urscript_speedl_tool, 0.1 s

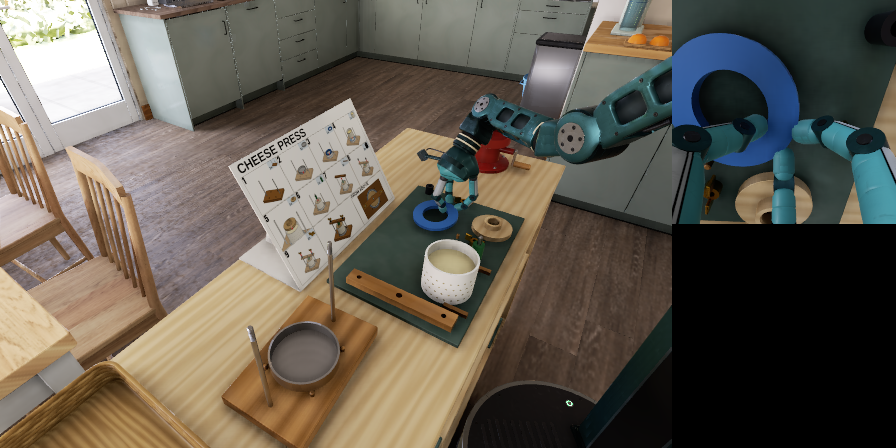R 280 582 818, 0 100 0, 88 0 48, 21, tips 0 -24 152, 14 8 150, -14 8 150. Base. Camera 626, -2 61 79, 100 3 0

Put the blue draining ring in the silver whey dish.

speedl(in_tool([-0.004, 0.000, -0.049, 0.00, 0.00, 0.00]), a=5)
rq_move(244)
set_thumb([0.000, 0.000, 0.000])
set_index([0.010, -0.006, 0.007])
set_middle([-0.011, -0.005, 0.007])
set_base([0.000, 0.000, 0.00])
